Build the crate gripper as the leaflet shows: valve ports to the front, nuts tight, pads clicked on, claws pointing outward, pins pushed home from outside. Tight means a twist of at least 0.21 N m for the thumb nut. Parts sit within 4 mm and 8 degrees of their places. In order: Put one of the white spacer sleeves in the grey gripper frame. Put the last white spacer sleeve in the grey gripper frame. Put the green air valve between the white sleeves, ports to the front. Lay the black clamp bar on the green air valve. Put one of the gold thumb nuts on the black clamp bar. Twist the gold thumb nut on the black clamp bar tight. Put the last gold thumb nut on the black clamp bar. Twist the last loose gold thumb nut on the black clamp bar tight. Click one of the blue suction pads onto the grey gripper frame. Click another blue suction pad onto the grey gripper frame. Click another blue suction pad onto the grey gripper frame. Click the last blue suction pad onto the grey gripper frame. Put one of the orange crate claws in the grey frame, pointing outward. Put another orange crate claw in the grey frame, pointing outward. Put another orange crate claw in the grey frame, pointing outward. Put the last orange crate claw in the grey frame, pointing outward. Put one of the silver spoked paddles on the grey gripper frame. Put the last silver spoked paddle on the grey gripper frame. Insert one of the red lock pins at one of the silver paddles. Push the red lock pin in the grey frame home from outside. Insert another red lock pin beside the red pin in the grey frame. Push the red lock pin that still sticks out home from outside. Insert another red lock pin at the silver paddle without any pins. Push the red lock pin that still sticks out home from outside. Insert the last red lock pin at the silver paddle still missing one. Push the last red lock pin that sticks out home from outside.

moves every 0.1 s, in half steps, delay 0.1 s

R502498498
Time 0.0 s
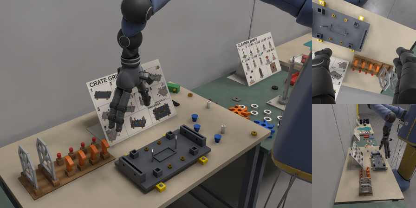C530 R480650493501600500446500416152t500408677i515590678m485590678e541534576

R501500496
Re496502501
Re494498499
Re492494500
Re492492500
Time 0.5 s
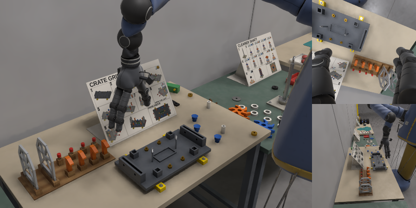C530 R480650492501600500446500416152t500408677i515590678m485590678e541533576

R500498498e492490502
Re492490502
Re492490500
Re492492500
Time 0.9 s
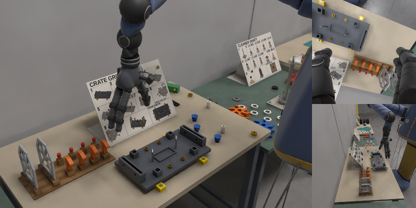C530 R480650493501600500446500416152t500408677i515590678m485590678e539530576

R501496496e494492499
Re494494501
hold
hold
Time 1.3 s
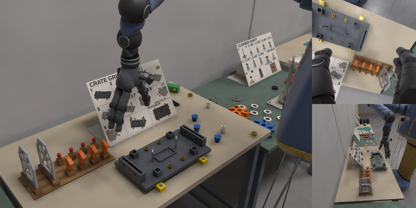C530 R480650492501600500446500416152t500408677i515590678m485590678e538528576

hold
hold
hold
hold
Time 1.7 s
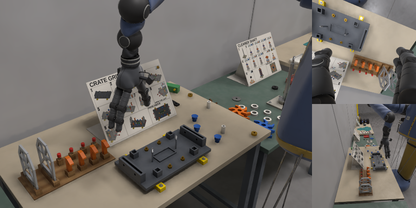C530 R480650493501600499446500416152t500408677i515590678m485590678e538528576

R504468501t500507500i500493500m500493500e509454492
R510444510t500512500i500488500m500488500e522422496
R525440534500498500500t500511500i500489500m500489500
R543462561500496500500t500509499i500490499m500490499
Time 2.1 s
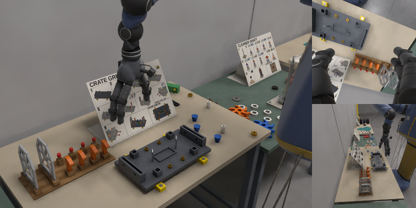C530 R482643495501600500446500416141t500417677i515581679m485581679e540519575

R551492581500496500500t500507499i500489499m500489499
R555520587500496500500t500506500i500489500m500489500e553508577
R555534587500496498500t500506500i500488500m500488500e554514577
R554534583500496500500t500507500i500487500m500487500e556516572
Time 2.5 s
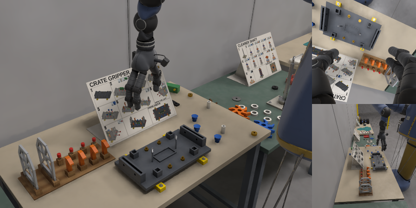C530 R493643512500600499448500414120t500426677i515568678m485568678e551516590

R553534581502494500500t500508500i500488500m500488500e555520568
R555532581t500508500i500488500m500488500e559520570
R558534582500496500500t500508500i500488500m500488500e565522568
R556534583500496500500t500509500i500488500m500488500e569520568
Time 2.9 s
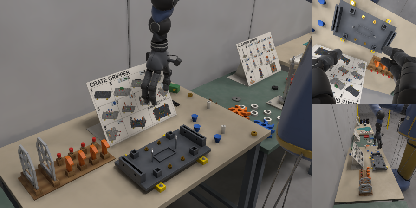C530 R504651530500600499451499413096t500435677i515554678m485554678e564519605

R554534583500496498500t500510500i500488500m500488500e569532566
R554532583502496500500t500510500i500488500m500488500e573544569
R556534584502496500500t500510500i500488500m500488500e579544567
R556534583502494500500t500511500i500488500m500488500e580530559
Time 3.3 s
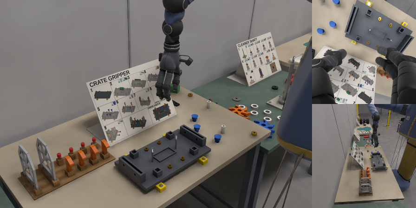C530 R516659548500600499454499411071t500446677i515540678m485540678e579525619

R553534581t500512500i500495500m500495500e578524551
R554534583500496500500t500512500i500495500m500495500e581524547
R556532583500496500500t500512500i500497500m500497500
R556532584502496500500t500508500i500499500m500499500
